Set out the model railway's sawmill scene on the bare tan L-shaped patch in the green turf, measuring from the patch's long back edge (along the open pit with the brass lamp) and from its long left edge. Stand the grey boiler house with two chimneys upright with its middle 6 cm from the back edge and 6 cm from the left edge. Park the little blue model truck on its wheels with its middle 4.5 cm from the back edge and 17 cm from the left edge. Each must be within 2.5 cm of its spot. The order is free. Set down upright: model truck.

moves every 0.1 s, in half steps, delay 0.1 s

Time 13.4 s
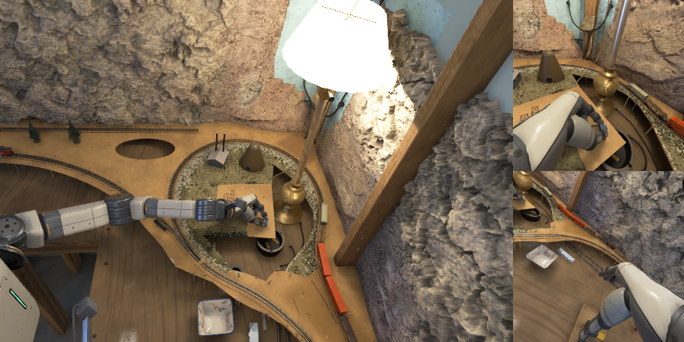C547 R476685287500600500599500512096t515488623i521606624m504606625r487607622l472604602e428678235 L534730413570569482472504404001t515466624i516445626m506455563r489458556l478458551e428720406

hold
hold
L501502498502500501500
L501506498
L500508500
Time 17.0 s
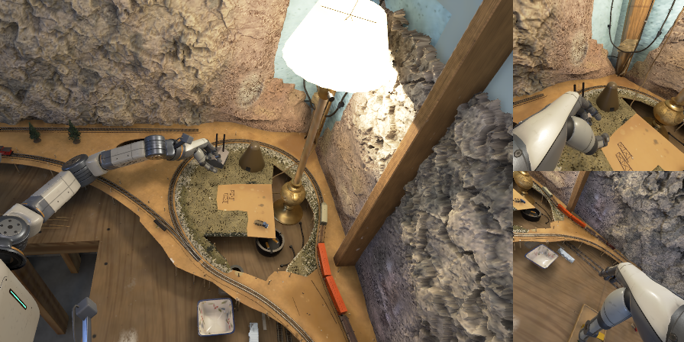C547 R476685287500600501599500512096t515488623i521606624m504606625r487607622l472604602e428678236 L491713455569571484473505404015t515474624i515431626m507457574r490459566l479460559e393714435

L446512598502498501500
L455518594
L465520585
L477516564
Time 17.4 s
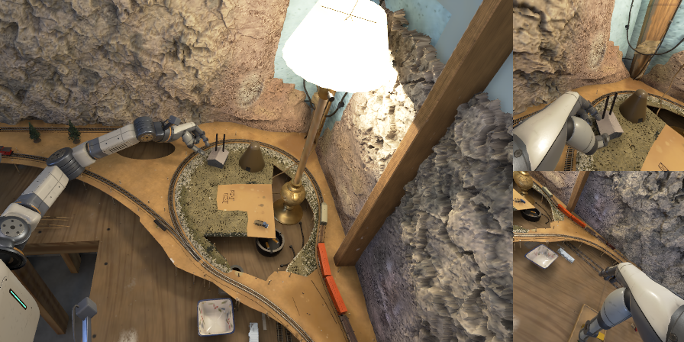C547 R476685287500600501599500512096t515488623i521606624m504606625r487607622l472604602e428678236 L480716475568571485474505404015t515474624i515431626m507457574r490459566l479460559e382712437

L486510540502498501500
L493504518
hold
hold
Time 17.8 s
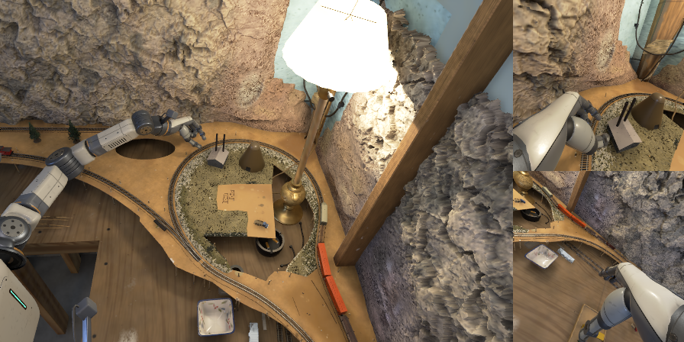C547 R476685287500600500599500512096t515488623i521606624m504606625r487607622l472604602e428678236 L478718483568572486474505404015t515474624i515431626m507457574r490459566l479460559e381711437

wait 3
Lt500504501i500495501m499500505
Lt499515502i501484502m499495523
Lt500528501i504472501m497471545
Lt500532498i507470498m497448545
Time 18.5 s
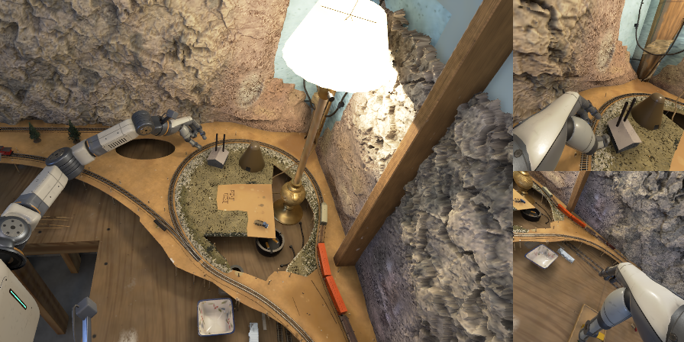C547 R476685287500600500599500512096t515488623i521606624m504606625r487607622l472604602e428678236 L478718483568572486474505404022t515479626i515426627m506457581r490459566l479460559e382711437

Lt501524496i506478496m498445528
Lt500513497i505489497m503461508
Li503496499m503481500
hold
